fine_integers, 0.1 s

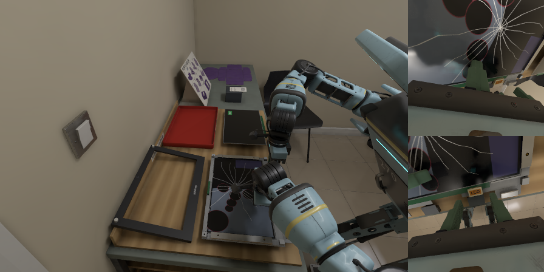R 493 -69 96, 0 -1 -100, -1 -100 1, 52. L 555 24 55, 1 -47 -88, -1 -88 47, 0. Base. Camera 679 534 656, 9 -81 -57, -99 -10 -2
49270,-6882,9604,31335,-147,-50,5212,55452,2380,5527,26510,-92,110,0,0,0,0

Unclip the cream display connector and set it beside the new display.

49746,-6872,9404,31334,-148,-79,5212,55432,2438,3254,26785,-51,-73,0,2,1,0
